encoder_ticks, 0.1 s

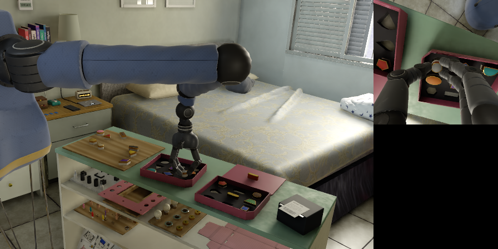R joints 101 62 -123 116 -69 -8 38, 615 -436 67, 0 -5 -100, -24 97 -5, 16, tips 0 -20 176, 15 17 178, -15 19 178. Torso joints 778. Base. Camera -597 -1173 798, 80 49 -35, 53 -84 5
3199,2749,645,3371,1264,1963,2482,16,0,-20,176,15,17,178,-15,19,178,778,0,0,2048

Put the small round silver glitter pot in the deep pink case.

3194,2740,642,3373,1261,1946,2494,1,0,-13,174,15,12,177,-15,13,176,778,0,0,2048
